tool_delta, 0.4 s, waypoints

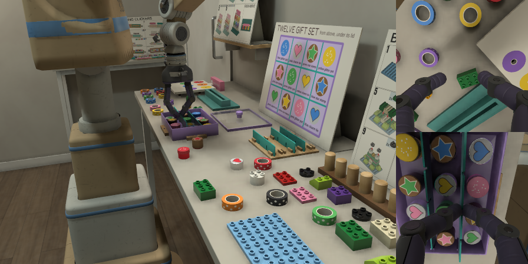R -71 308 1067, 0 100 0, -97 0 -26, 0, tips 0 -7 145, 0 6 146. L -106 242 1450, 0 100 0, 44 0 90, 38, tips 0 27 146, 0 -27 147. Base. Camera 363, -2 33 94, 100 5 0

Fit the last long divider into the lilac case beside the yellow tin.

R500499507t500510495i500486493 L500500500500500499501t500499500i500500500 B500501500
